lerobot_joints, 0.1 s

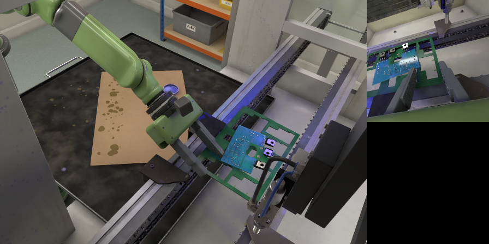R joints -5 68 46 -25 11 -159, 770 50 166, 84 1 -54, 1 -100 0, 49. Camera 918 -303 662, -37 59 -71, 81 58 6
{"j1.pos": -4.9, "j2.pos": 68.1, "j3.pos": 45.6, "j4.pos": -24.7, "j5.pos": 11.5, "j6.pos": -158.8, "grip.pos": 48}

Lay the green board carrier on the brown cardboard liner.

{"j1.pos": -4.9, "j2.pos": 68.0, "j3.pos": 44.8, "j4.pos": -26.3, "j5.pos": 11.9, "j6.pos": -157.0, "grip.pos": 39}
